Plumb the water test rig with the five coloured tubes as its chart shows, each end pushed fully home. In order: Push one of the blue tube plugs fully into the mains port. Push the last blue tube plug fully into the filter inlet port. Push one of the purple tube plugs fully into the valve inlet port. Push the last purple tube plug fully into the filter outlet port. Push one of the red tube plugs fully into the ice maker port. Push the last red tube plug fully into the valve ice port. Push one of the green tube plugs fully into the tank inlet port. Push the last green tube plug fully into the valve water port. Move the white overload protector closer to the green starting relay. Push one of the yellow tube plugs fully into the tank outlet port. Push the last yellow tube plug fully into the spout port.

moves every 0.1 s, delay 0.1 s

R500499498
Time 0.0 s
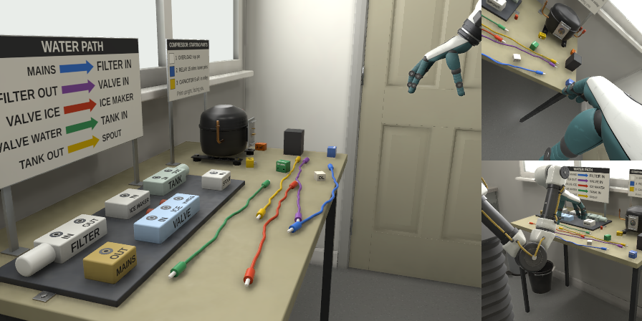C515 R623531530500600500415500553096t515488623i521606624m504606625r487607622l472604602e696541524

Rm500498500
Ri498500500m500481499r500489501l500498501
R500498499i496500500m500456485r500458494l502476507
Ri495500500m502445462r502437467l506446496
Rm502459456r503450448l507439468
Ri498500500m502483469r502477457l505462455
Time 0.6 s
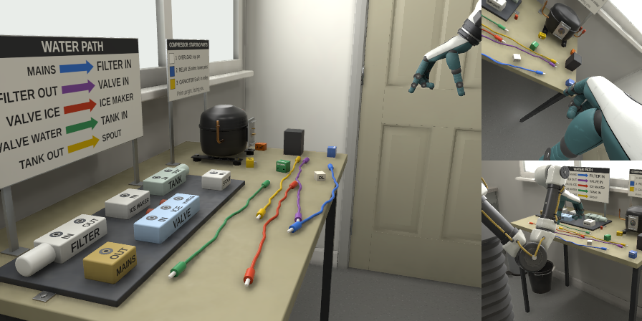C515 R624531530500600500415500553076t515488623i517605624m505552599r488550602l476562605e696541524

Rl501489465
Rm500499494l500500486
Rm500500496r500500498l500502495
Rr500500498l500501497 B502502501
Rr500500498 B505507505
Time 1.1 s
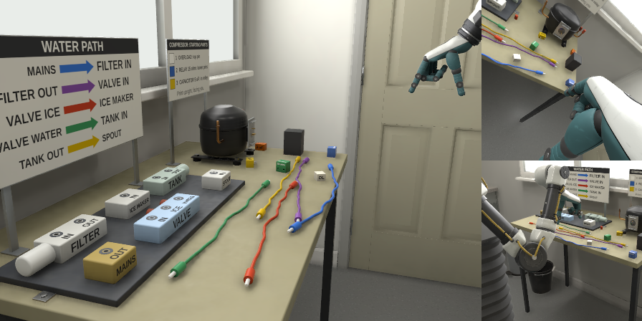C515 R624531530500600500415500553072t515488623i515605624m506544575r490539570l478539562e696541524

Rr500500498 B511514511
Rl501500499 B517522517
B523529523
Rr500501499 B527536528
B531542532
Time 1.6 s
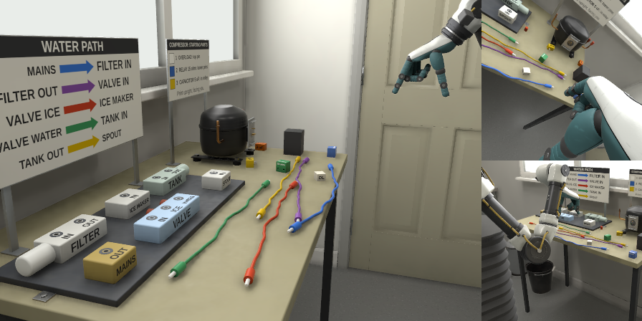C515 R607531521499600500413500549072t515488623i515605624m506544575r490539567l479539560e682541520

Rr500501499 B535548536
B538551539
B540555541
B542557543
B543559545
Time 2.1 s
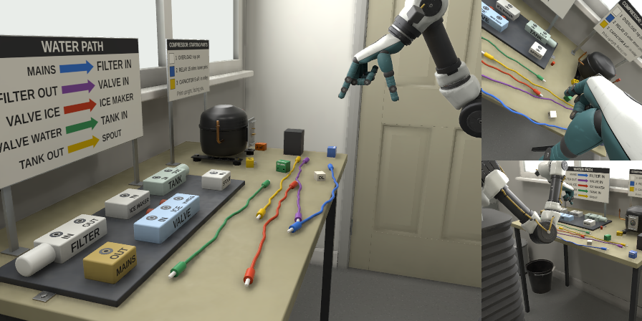C515 R567531496500600500407500536072t515488623i515605624m506544575r490540566l479539560e643541506

B543559545
B542559545
R502498499 B542558544
B540555542
B538551539
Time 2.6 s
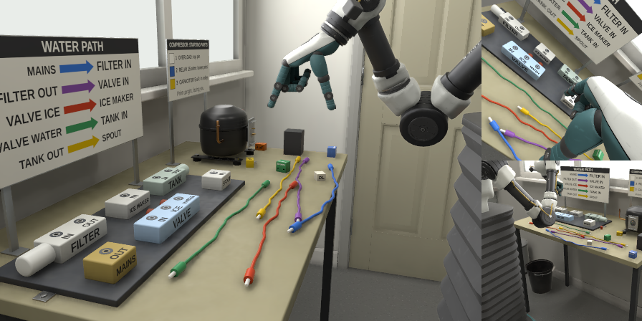C515 R524531460500600500402500521072t515488623i515605624m506544575r490540566l479539560e598541483

B535547536
B531541532
B527536527
B522529522
B516522517
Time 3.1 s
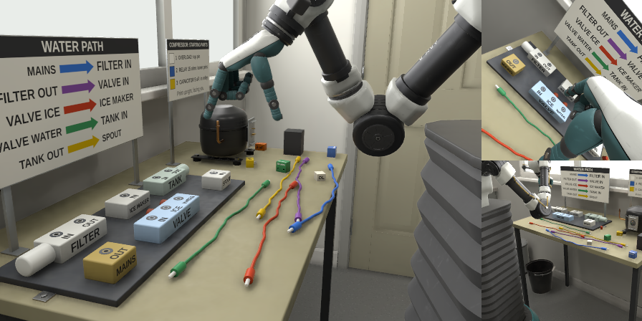C515 R497531430500600500400500509072t515488623i515605624m506544575r490540566l479539560e567541460

B511515512
B506507506
hold
hold
hold
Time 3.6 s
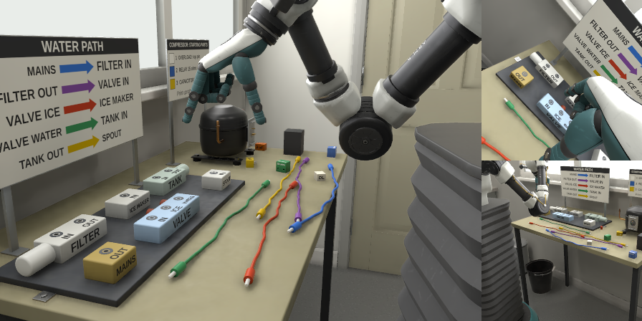C515 R491531422500600500400500506072t515488623i515605624m506544575r490540566l479539560e558541453

hold
hold
hold
hold
hold
